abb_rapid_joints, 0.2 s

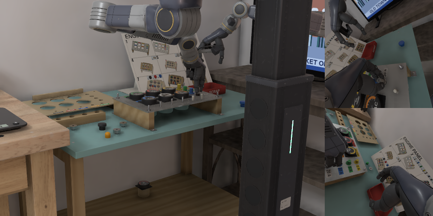R joints 80 80 -85 108 89 -61 -12, 451 -269 173, 0 0 -100, 79 62 0, 62, tips 15 8 124, 24 85 125, 6 85 125, -10 40 66, -21 39 60. L joints 9 86 -108 108 47 -50 59, 352 -113 93, 2 -1 -100, -53 85 -2, 5, tips 15 -35 125, 23 -56 126, 6 -55 124, -10 -43 56, -22 -42 51. Torso joints 571. Base. Camera -924 1022 500, 77 -58 -27, -60 -80 1
T_ROB_R: MoveAbsJ [79.5,80.2,-85.0,108.0,89.3,-61.2,-12.2], vmax, fine, tool0;
T_ROB_R: g_MoveTo 62.3;
T_ROB_R: Set_thumb [14.8,8.0,124.4];
T_ROB_R: Set_index [24.2,85.5,125.1];
T_ROB_R: Set_middle [6.4,85.1,125.4];
T_ROB_R: Set_ring [-10.0,40.4,65.9];
T_ROB_R: Set_little [-21.2,39.1,59.7];
T_ROB_L: MoveAbsJ [9.0,86.3,-108.1,108.0,46.5,-49.5,59.4], vmax, fine, tool0;
T_ROB_L: g_MoveTo 5.4;
T_ROB_L: Set_thumb [15.3,-35.1,124.7];
T_ROB_L: Set_index [23.3,-56.0,125.7];
T_ROB_L: Set_middle [5.6,-55.0,124.3];
T_ROB_L: Set_ring [-10.0,-43.2,55.8];
T_ROB_L: Set_little [-22.0,-41.7,50.5];
Set_torso [570.7];
Set_base [0.0,0.0,0.0];

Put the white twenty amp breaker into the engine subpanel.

T_ROB_R: Set_thumb [14.8,8.1,124.4];
T_ROB_R: Set_index [24.1,86.1,125.1];
T_ROB_R: Set_middle [6.4,85.3,125.4];
T_ROB_R: Set_ring [-10.3,41.0,65.4];
T_ROB_R: Set_little [-20.8,39.2,59.8];
T_ROB_L: MoveAbsJ [8.9,85.4,-108.6,107.6,45.6,-49.3,59.5], vmax, fine, tool0;
T_ROB_L: g_MoveTo 0.0;
T_ROB_L: Set_thumb [16.3,-46.6,121.4];
T_ROB_L: Set_index [21.9,-49.0,123.3];
T_ROB_L: Set_middle [5.8,-48.8,121.8];
T_ROB_L: Set_ring [-10.1,-43.4,55.7];
T_ROB_L: Set_little [-21.6,-41.7,50.4];
Set_base [-0.1,0.1,0.0];
